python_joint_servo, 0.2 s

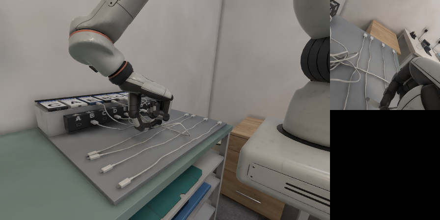R joints -36 32 107 -55 97 125, 455 145 56, -5 -12 -99, -27 -96 13, 0, tips 24 54 154, 28 72 157, 9 64 90, -15 61 80, -32 59 72. Torso joints 507. Base. Camera 123 486 254, 62 -74 -27, -76 -65 5
arm.servo_j([-0.629, 0.551, 1.860, -0.953, 1.685, 2.184])
arm.gripper.move(0.000)
arm.move_thumb(0.024, 0.054, 0.154)
arm.move_index(0.028, 0.072, 0.157)
arm.move_middle(0.009, 0.064, 0.090)
arm.move_ring(-0.015, 0.061, 0.080)
arm.move_little(-0.032, 0.059, 0.072)
torso.move(0.507)
base.move(0.000, 0.000, 0.000)

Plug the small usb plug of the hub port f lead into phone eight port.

arm.servo_j([-0.583, 0.471, 1.920, -0.990, 1.670, 2.131])
arm.move_thumb(0.026, 0.064, 0.149)
arm.move_index(0.029, 0.061, 0.150)
arm.move_little(-0.030, 0.060, 0.073)
